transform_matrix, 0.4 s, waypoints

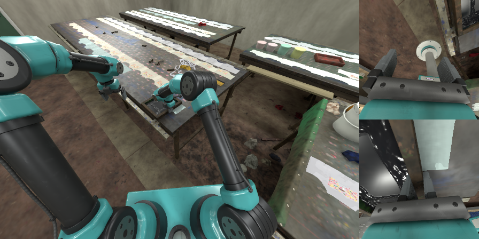R 706 25 801, -1 -1 -100, -77 -63 1, 21. L 608 324 1033, 0 0 -100, 0 -100 0, 94. Camera 46 -6 1495, 62 -5 -78, -8 -100 0
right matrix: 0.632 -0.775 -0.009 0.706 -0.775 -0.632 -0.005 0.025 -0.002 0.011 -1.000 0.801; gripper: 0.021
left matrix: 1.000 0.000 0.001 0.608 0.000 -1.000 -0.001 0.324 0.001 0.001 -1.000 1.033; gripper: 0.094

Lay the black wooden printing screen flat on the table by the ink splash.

right matrix: 0.632 -0.775 0.001 0.707 -0.775 -0.632 0.004 0.025 -0.002 -0.003 -1.000 0.844; gripper: 0.000
